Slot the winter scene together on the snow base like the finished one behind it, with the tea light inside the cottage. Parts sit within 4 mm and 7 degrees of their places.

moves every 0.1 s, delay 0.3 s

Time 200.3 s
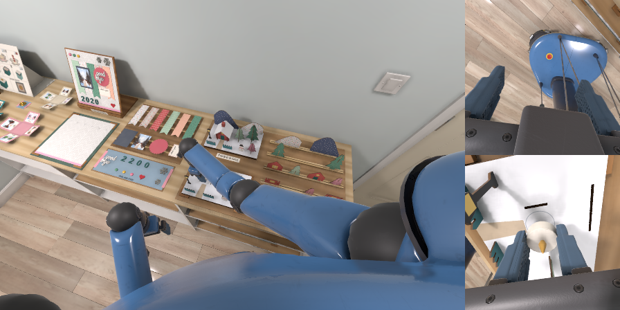C557 R472715354516599495528500596036e515635300 L434692285500600500597500523094e457654211

R501501500
R502506500500501500500
R503511499
R502511499
R501508500
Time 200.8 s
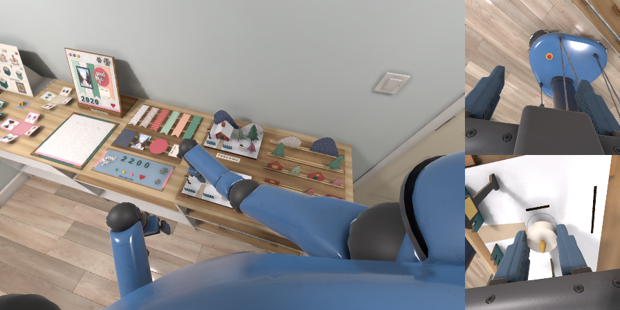C557 R471715354515599495528500596036e515635300 L434692285500600500597500523094e457654211

R500505500
R500503500501500500500
hold
hold
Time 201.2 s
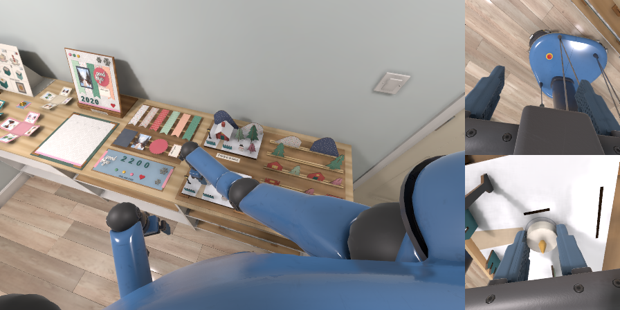C557 R472720353515599495529500596036e514634301 L434692285500600500597500523094e457654211

R500501500500500500516
hold
hold
hold
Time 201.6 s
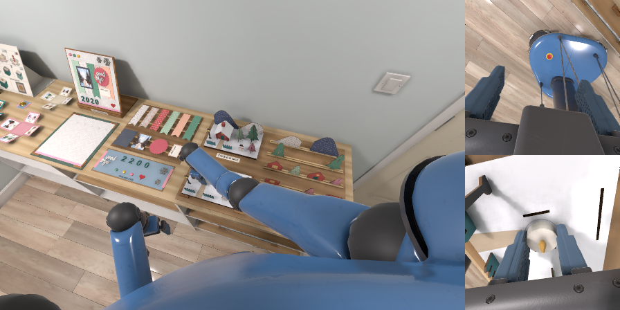C557 R472721353515599496529499596036e514634301 L434692285500600500597500523094e457654211

hold
hold
R500494500
R501483500
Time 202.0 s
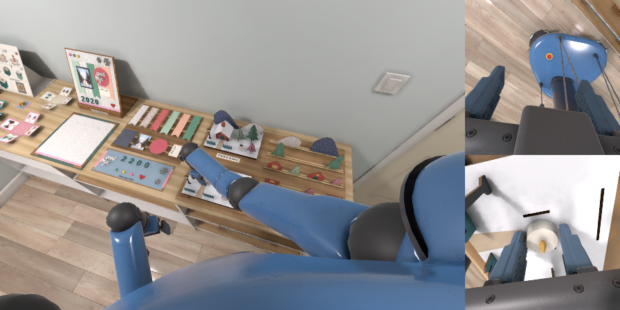C557 R472721353515599496529499596050e514634301 L434692285500600500597500523094e457654211

R507474502
R518471507500500501500
R530473512500500502478
R541476514500500502500
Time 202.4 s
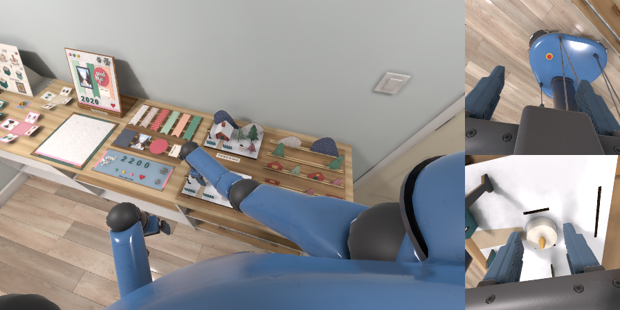C557 R472718353515599496529499596052e515636300 L434692285500600500597500523094e457654211

R548480514500500502500
R552484512501500502500
R553487509501500502500
R553491505501500502500
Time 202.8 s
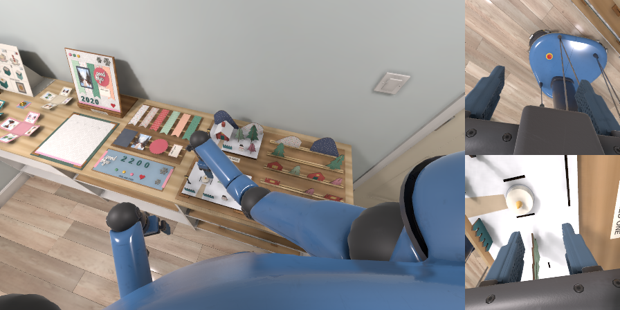C557 R484706358513599497529500596042e525642297 L434692285500600500597500523094e457654211

R554494502501500503500
R554497499501500503500
R554501496501500502500
R553504492501500502500
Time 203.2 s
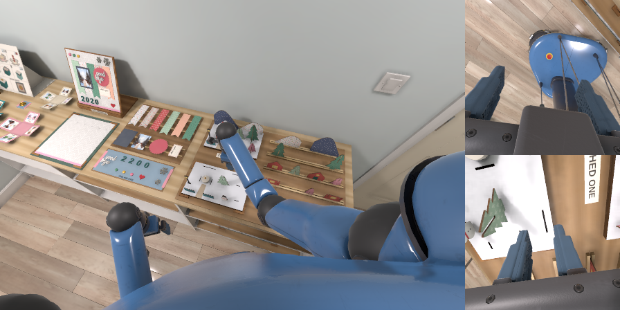C557 R507700362509600498529499596030e538648292 L434692285500600500597500523094e457654211

R551507489501500502500
R548511486500500502500
R541514486500500502500
R532515488
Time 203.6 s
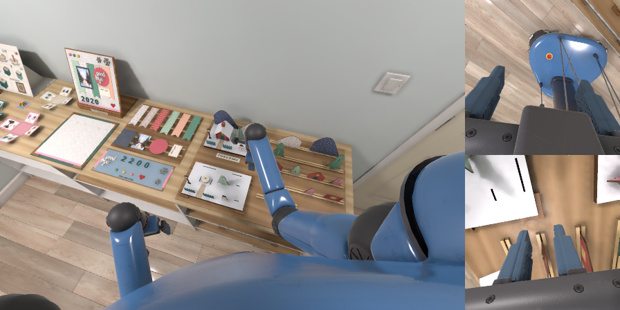C557 R531700361504600499529499596030e548652284 L434692285500600500597500523094e457654211

R522514490501500500500
R513512494
R506508497500500500500
hold
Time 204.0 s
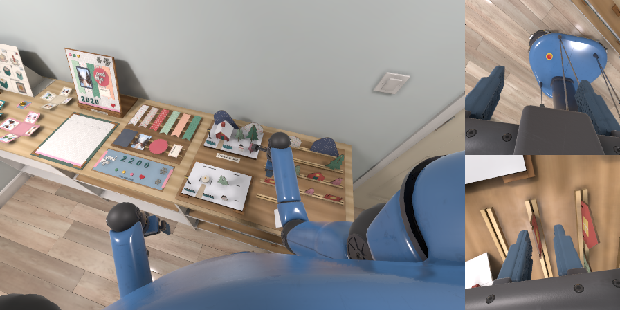C557 R549706355501600500529500596030e554655276 L434692285500600500597500523094e457654211

R500501500
hold
hold
R500504494
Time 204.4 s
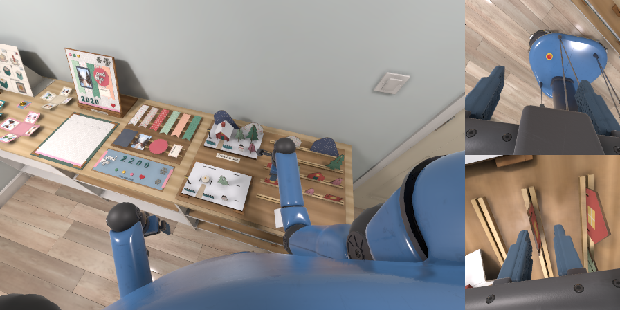C557 R553709353500600500529500596030e555655274 L434692285500600500597500523094e457654211

R499509489
R499513492
R500515497
R500513500
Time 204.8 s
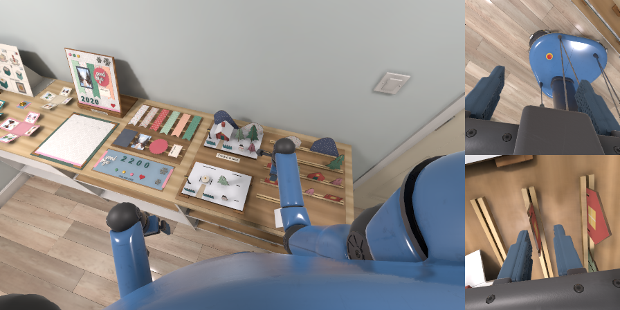C557 R553710352500600500529500596030e555656272 L434692285500600500597500523094e457654211

R500510500
R500505500
hold
hold
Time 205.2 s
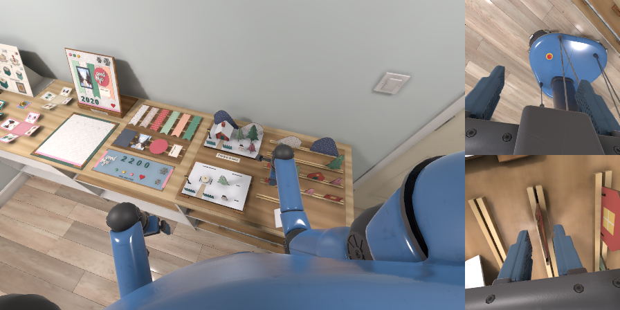C557 R552716350500600500529500596030e555656271 L434692285500600500597500523094e457654211

R500499500500500501470
hold
hold
hold
